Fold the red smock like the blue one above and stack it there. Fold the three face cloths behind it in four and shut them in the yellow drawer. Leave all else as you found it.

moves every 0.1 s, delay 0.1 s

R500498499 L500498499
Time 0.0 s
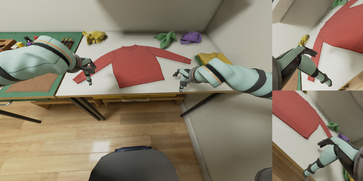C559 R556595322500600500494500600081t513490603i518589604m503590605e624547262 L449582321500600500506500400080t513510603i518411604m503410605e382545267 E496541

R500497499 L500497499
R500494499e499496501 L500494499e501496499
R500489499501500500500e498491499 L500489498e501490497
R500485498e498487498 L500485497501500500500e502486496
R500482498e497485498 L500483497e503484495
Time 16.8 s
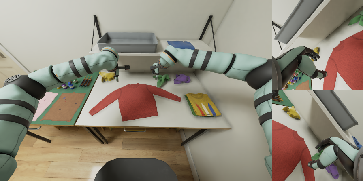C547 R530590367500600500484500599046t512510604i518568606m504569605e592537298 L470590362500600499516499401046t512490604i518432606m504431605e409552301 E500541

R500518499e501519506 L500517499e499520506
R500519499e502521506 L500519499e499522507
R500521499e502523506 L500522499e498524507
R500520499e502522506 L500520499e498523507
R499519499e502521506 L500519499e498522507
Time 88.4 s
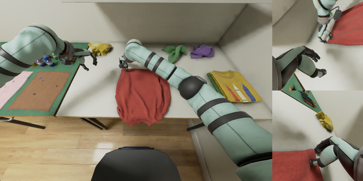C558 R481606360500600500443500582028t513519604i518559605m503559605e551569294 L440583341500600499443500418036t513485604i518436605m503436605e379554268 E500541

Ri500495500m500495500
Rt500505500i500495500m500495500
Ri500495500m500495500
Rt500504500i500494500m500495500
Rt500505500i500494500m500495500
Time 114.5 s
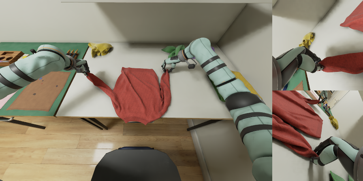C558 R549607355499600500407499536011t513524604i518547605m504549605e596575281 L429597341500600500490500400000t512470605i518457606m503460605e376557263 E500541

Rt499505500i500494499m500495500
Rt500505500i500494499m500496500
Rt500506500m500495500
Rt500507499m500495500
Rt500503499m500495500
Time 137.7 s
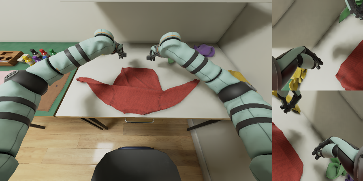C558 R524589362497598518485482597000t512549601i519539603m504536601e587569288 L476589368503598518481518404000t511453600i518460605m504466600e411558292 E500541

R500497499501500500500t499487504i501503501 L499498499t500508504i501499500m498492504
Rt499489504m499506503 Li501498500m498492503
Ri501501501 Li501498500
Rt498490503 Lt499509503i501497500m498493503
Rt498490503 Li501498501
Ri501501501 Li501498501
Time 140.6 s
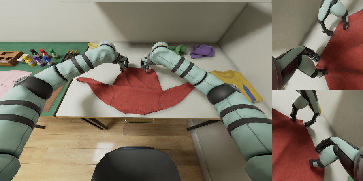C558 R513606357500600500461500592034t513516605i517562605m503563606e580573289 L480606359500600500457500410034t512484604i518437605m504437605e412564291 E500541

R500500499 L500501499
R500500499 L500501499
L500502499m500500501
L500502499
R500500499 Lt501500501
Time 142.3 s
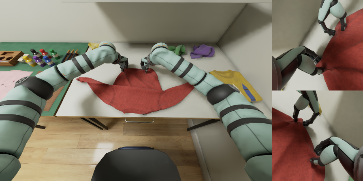C558 R513607358500600500461500592019t512522605i518555605m503552606e579574290 L480607360500600500457500410018t512478605i517446605m504448606e413565292 E500541

Rt500505500i500495500m500494499 Lt500493500i500506500m500506500
Rt500505500i500495500m500494499 Lt500493499i500506499m500506499
Rt500506500i500495500m500494500 Lt500492499i500506500m500506499
Rt501506500i500495500m500495500 Lt500492499i500506500m500506499
R501501499t501506500i499494500m500495500 Lm500505500
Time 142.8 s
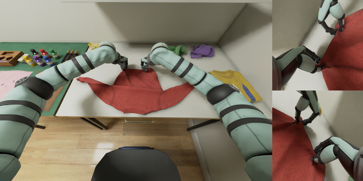C558 R513607358500600500461500592005t512528605i518548606m503544606e579574290 L480607360500600500457500410003t512471605i517453606m504456606e412565292 E500541

Rt501507499i499494499m500494499 L500502500t501499499i500507498m500506499
Rt500508499i500493499 Lt501496499i500507498m500504499
R500501500t500506499i500493498 Lt503477491i499515494m501508495
Rt500503499 Lt505463481i498523488m501512492
Rt501516495i499491497m501494497 Lt507455471i497528482m501515489
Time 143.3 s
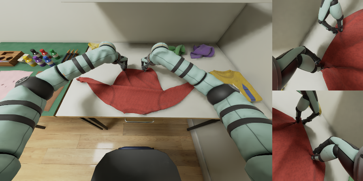C558 R513607357500600500461500592000t513531606i518543606m503540606e579574290 L480607360500600500457500410000t512471605i517457606m504458606e413565292 E500541

Rt504531485i497482491m502489494 L499501499
Rt506543473i496473484m503484490 Lm501515490
Rt507544470i496472482 Lt507457472
Rt507543471i496472482 L500502499
hold
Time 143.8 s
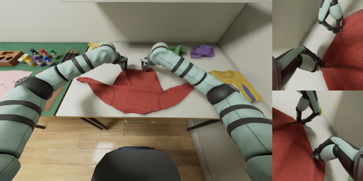C558 R513607357500600500461500592000t512535605i518541605m503538606e579574290 L480607360500600500457500410000t513469605i518457606m503460605e412565292 E500541

hold
hold
hold
R501502499
L500501499
hold
R500501499
L500502499
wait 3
R500496500 L500497500
R500490500 L499491501
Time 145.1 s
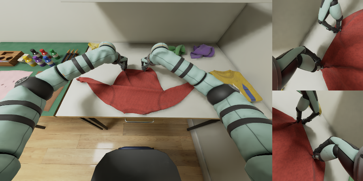C558 R513607357500600500461500592000t512535604i518540605m503539606e580574290 L480607360500600500457500410000t513469605i518457606m503460605e412565291 E500541

R500485501 L498485502i496529482
R500482500 L498481501
R500480500 L499480501501500499500
R500479502502501500500 L498480502502500499500m502514491
R499481502504501502500 L498481503503500499500
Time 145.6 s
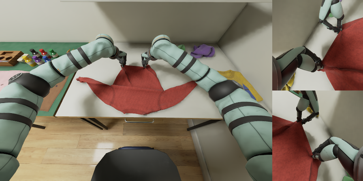C558 R513597358500600501461499592000t512535604i518540605m503539606e579569291 L479597361501600502457502410000t513469605i518457606m503460605e411560292 E500541

R499481503505500503500 L497481504505500498500
R499481503506500502500m503484489 L497481504506500497500
R498480503507500502500 L497481504506500497500
R499482503506500503500 L497482504506500497500
R499484503506500503500 L497483504506500497500
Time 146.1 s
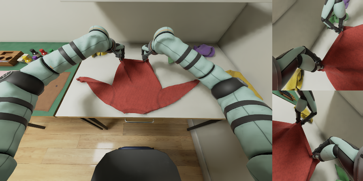C558 R512587361495599512462487591000t512535604i518540605m503539606e581567291 L478587364506599512457514411000t513469605i518457606m503460605e408558291 E500541

R499485503505500502500 L498486503505500498500
R500487502504500501500 L498488502504500498500
R500492500502500501500 L499492501
hold
hold
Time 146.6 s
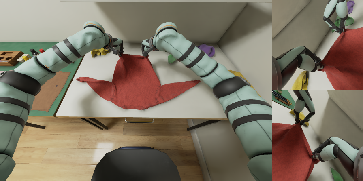C558 R511582362492598518462481590000t512535604i518540605m503539606e581566292 L477583366509598518458520412000t513468605i518457606m503460605e407557290 E500541

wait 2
R505499498499500500500 L505499498499500501500
R511500498498500499500 L511499498498500501500
R515500499497500498500 L514499498497500502500
R515501499496500498500 L515499497496500503500
R512502499495500498500 L513501498495500503500
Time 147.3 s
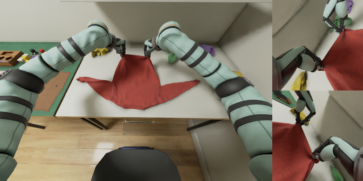C558 R515583362494599515462484591000t512535604i518540605m503539606e583565291 L481583366507599515457516411000t513468605i518457606m503460605e411556292 E500541

R508504500495500498500 L508503499495500502500
R501506502496500498500 L501506500496500502500
R494508503496500498500 L495508502497500502500
R489510503497500498500 L490510504497500501500
R487511503497500498500 L487512504497500501500
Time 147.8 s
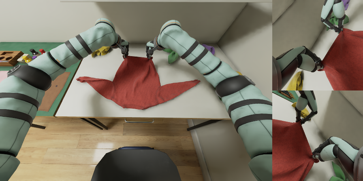C558 R517587363497600506461493592000t512535604i518540605m503539606e582564292 L484586366502600506457507410000t513469605i518457606m503460605e416556294 E500541

R486512504497500498500 L487512504497500502500
R487512504497500499500 L487512504497500502500
R487511503 L487512503498500501500
R487512502 L487511503
R487512502500500500500 L486511503
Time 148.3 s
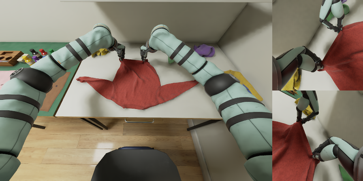C558 R510594365500600500461499592000t512535604i518540605m503539606e573565294 L477594368500600500457500410000t513469605i518457606m503460605e415558294 E500541

R487512503 L486512503
R488511503 L488511503
R489510502 L488511502
R491509501 L490509502
R493507501 L492507501
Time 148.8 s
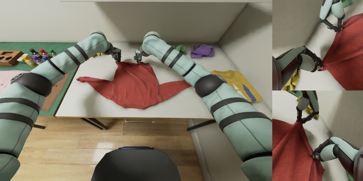C558 R503601368500600500461500592000t512535604i518540605m503539606e565567294 L469601371500600500457500410000t513469605i518457606m503460605e413562292 E500541

R496503500 L495503500
R499499499
hold
hold
hold
hold
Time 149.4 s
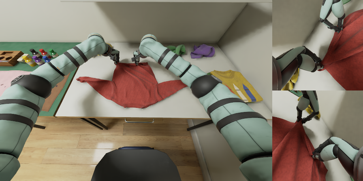C558 R501604368500600500461500592000t512535604i518540605m503539606e563568295 L467604372500600501457501410000t513469605i518457606m503460605e412563291 E500541

Rt506536476i497478486m502488491
Rt503517491i499497498m501502498
Rt501490500i500516501m500520501
Rt500478501i501524501m500520500
Rt501475501i499523499m501518499
Rt501482500i500514499m501512498
Rt500494499i499504499m500506499
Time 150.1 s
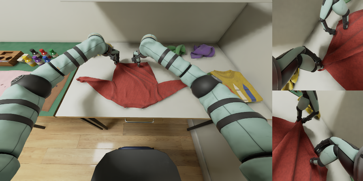C558 R501604368500600500461500592036t513515605i518565605m504562605e563568295 L467604372500600501457501410000t513469605i518457606m503460605e412563291 E500541

Ri500499500m500502500
Rt500501500
hold
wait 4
R502491498
R504485498
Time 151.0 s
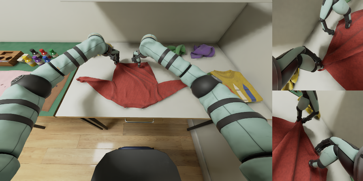C558 R501602368500600500461500592037t513514604i518564605m504564605e563567295 L467604372500600501457500410000t513469605i518457606m503460605e412563291 E500541

R508483498
R512483498500501500500
R517485499500504500500
R521489499500506500500
R525493499500507499500
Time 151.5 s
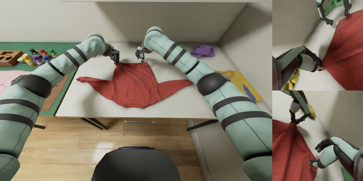C558 R507595368500600501465499594037t513514604i518564605m504564605e568565295 L467604372500600501457501410000t513469605i518457606m503460605e412563291 E500541

R527494499499507499500
R526495499499507500500
R524496499500507500500
R521496499500506500500
R517496499500504500500
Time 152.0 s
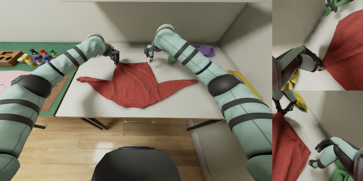C558 R521593368500600500477500597037t513514604i518564605m504564605e577565293 L467604372500600501457501410000t513469605i518457606m503460605e412563291 E500541

R510498499
hold
hold
R500498499
R500498499500501500500
R498500499500503500500
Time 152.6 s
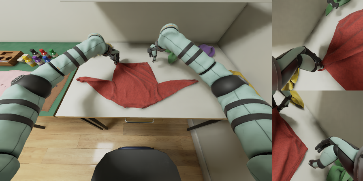C558 R525593368500600500480500598037t513514604i518564605m504564605e580565292 L467604372500600501457500410000t513469605i518457606m503460605e412563291 E500541

R496503500500505500500
R495505501500509500500
R494506502500511500500
R494507502500512500500
R493507502500513500500
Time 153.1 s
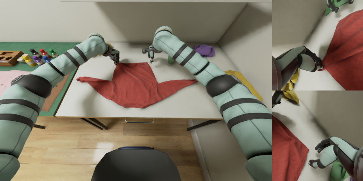C558 R522596370500600499495501600037t513514604i518564605m504564605e576566293 L467604372500600501457500410000t513469605i518457606m503460605e412563291 E500541

R493507502501513500500e483499503
R494509501501511500500e484499503
R495510500500507500500
R497510501500504500500
R497510500
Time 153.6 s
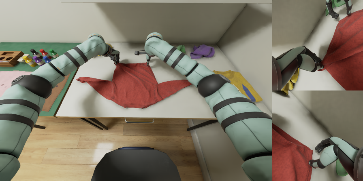C558 R519603372500600499515501599037t513514604i518564605m504564605e567567295 L467604372500600501457500410000t513469605i518457606m503460605e412563291 E500541

R499509500
R500504499
R500500498
hold
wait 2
R500499499
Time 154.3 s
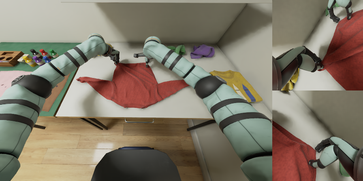C558 R518606372500600500515500599037t513514604i518564605m504564605e567568294 L467604372500600501457501410000t513469605i518457606m503460605e412563291 E500541

R501500499
hold
hold
R500499498
hold
hold
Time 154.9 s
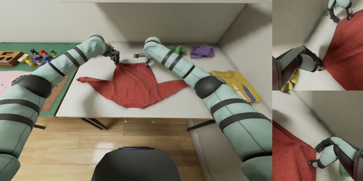C558 R518607372500600500515500599037t513514604i518564605m504564605e567568294 L467604372500600501457501410000t513469605i518457606m503460605e412563291 E500541

hold
R500499499t500504500i500496500m500495500
R500500499
R501501498t500504500i500496500
Rt500504500i500496500m500495500
Ri500496500 L501499499
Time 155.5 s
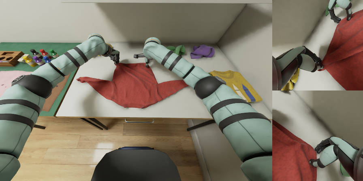C558 R518607372500600500515500599029t513517604i518560605m504559605e567569294 L467604372500600501457501410000t513469605i518457606m503460605e412563292 E500541

Rt500504500i500496500m500496500
Rt500504500i500496500m500495500
Rt500504500i500496500
Rt500504500i500496500m500495500
R500500499t500505500i500496500m500495500
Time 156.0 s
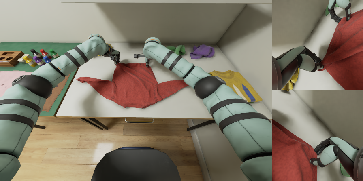C558 R518607372500600499515501599021t513520604i518554605m504552605e567569294 L467604372500600501457501410000t513469605i518457606m503460605e412563292 E500541

Rt500505500i500496500m500495500
Rt500505500i500496500m500495500
R501501499t500505500i500496500m500495500
Rt500505500i500496500m500495500
Rt501506500i500495500m500495500
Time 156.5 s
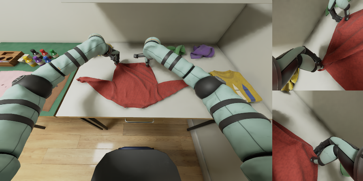C558 R518607372500600499515501599008t512525605i518548605m504544605e566568294 L467604372500600501457501410000t513469605i518457606m503460605e412563292 E500541

Rt501506500i500495500m500495500
Rt501507500i500494500m500495500
R501501499t500507500i500494499
Rt500502499i500494498
R501501499t501512496i499493497m500496497
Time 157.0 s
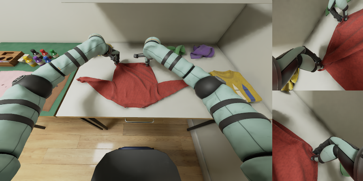C558 R518607372500600499515501599001t512528606i518543606m504540606e566568295 L467604372500600501457501410000t513469605i518457606m503460605e412563292 E500541

Rt503529488i498483492m501489494
Rt506542476i497475485m502485490
Rt507544472i497472482m502483489
Ri497472482
R501501499
Rt507543472
R501501499
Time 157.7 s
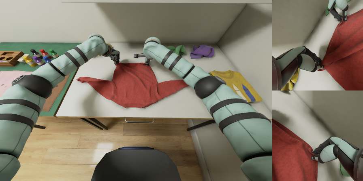C558 R518607372500600500515500599000t512530605i518542605m503540606e566568294 L467604372500600501457501410000t513469605i518457606m503460605e412563292 E500541

hold
hold
R501502499
hold
hold
R501501499
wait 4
R503498498500499500500 L501496499500498500500
R505494497500498500500 L502493499499496500500
R507491497501497500500 L503490498499494500500
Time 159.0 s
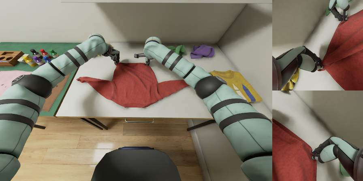C558 R519606372500600499514501599000t513532605i518541605m503538605e568568294 L467603372500600500459500409000t513469605i518457606m503460605e413562292 E500541

R508488496501496500500m502485490 L504489497500493500500
R508487496500495500500 L503490497500492500500
R509488496500496500500 L503492497500491500500
R510491496500496500500 L503496498500491500500t507457472
R512495497500496500500 L503499499500491501500
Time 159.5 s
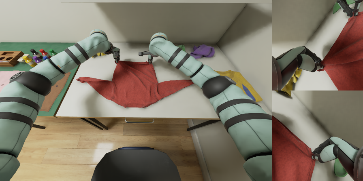C558 R523601370500600500506500600000t513532605i518541605m503538605e573567293 L469599371500600500473500404000t513468605i518457606m503461605e413560293 E500541

R512498497500497500500 L503501499500491501500
R511500497500497500500 L503502498500491500500
R510501497500497500500 L502501498500492500500
R509501497500498500500 L501501499500494500500
R505500498
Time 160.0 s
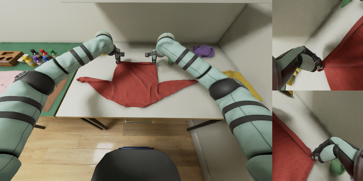C558 R529602369500600500500500600000t513532605i518541605m503538605e580568291 L470601371500600499490499401000t513468605i518457606m503460605e416560294 E500541

R502499499
hold
hold
R499497499500498500500 L502496498500502500500
R497495499500496500500 L504495499500504500500
R496493499500493500500 L504494499501506500500
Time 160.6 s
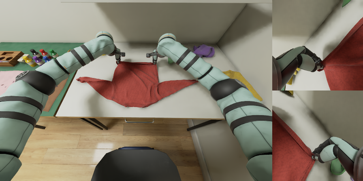C558 R529601369500600500498500600000t513532605i518541605m503538605e580568291 L471600371500600499488499401000t513468605i518457606m503460605e416560294 E500541

R495493499500491500500 L505493499501508500500
R494492499500490500500 L506492499500508500500
R494492499500490500500 L507493499500508500500
R494493499500490500500 L508495499500508500500
R492495499500491500500 L509496498500508500500
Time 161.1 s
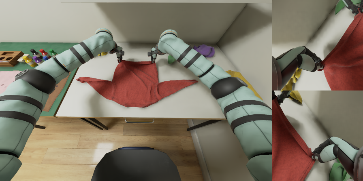C558 R527598370500600500482500598000t513532605i518541605m503538605e580567292 L474598371500600500475500403000t513468605i518457606m503460605e417559294 E500541

R491497499500491500500 L510498498500508499500
R490498499500490501500 L510499499500508499500
R489499499500490501500 L510500500500508500500
R489500499500491500500 L510501500501508500500
R490501499500491500500 L510502499501507500500
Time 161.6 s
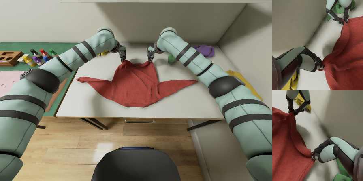C558 R521598370500600500464500593000t513532605i518541605m503538605e578566292 L479598372500600500460500408000t513468605i518457606m503460605e420560295 E500541

R491502500501491500500 L509502499500506500500
R491504499501494500500 L508504499500504500500
R492506499500497500500 L507506499
R494507499 L505507499
R494507499 L505506499
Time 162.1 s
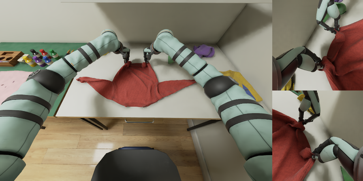C558 R516600370500600500452500588000t513532604i518541605m503538605e574567293 L484601372500600500452500412000t513468605i518457606m503461605e424561295 E500541

R496507499 L504505499
R497505499 L503505499e506500502
R498502499
L500499499
hold
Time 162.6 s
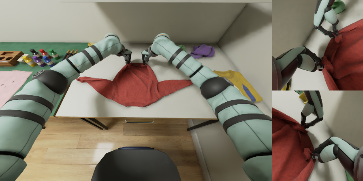C558 R514604371500600500452500588000t513532604i518541605m503538605e572569293 L486604372500600500452500412000t513468605i518457606m503461605e426562296 E500541

hold
hold
R503496499500502500500 L496497499500498500500
R507495499500505500500 L492495499500496500500
R510493499500508500500 L490493498500494500500
R512493498500510500500 L489493498500492500500
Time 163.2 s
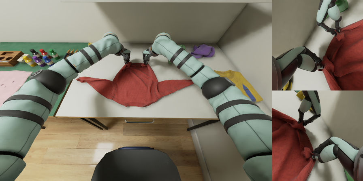C558 R516603371500600500457500590000t513532604i518541605m503538605e573568293 L484603372500600500456500410000t513468605i518457606m503461605e424562295 E500541

R513493498500511500500 L488493499499491500500
R513493499500511500500 L487494499499492500500
R512495499500511500500 L488495498500491500500
R512497498500511500500 L487496498500491500500
R512498498500511500500 L487498498500491500500
